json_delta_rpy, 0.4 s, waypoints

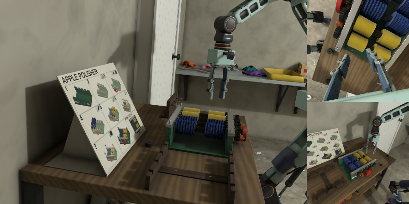R 534 1 163, 1 0 -100, 94 34 1, 51. Base. Camera 978 1161 400, -15 -96 -23, -99 14 7

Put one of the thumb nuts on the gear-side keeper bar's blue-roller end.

{"arm": {"position": {"x": -0.5, "y": 0.0, "z": 0.4}, "rotation": {"roll": 0.0, "pitch": 0.1, "yaw": 0.1}}, "base": {"forward": 32.8, "left": 66.2, "turn_left": -5.2}}
